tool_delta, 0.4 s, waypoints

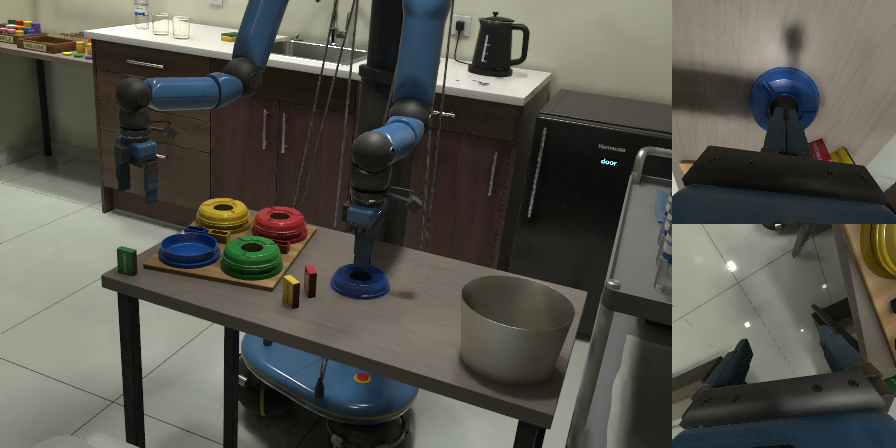R -419 586 1527, 0 100 0, 76 0 -65, 94. L 93 596 1255, 0 100 0, -36 0 -93, 6. Base. Camera 653, 3 38 92, 100 -7 0

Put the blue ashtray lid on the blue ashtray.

R500500500 L500501512500500500502 B500500500
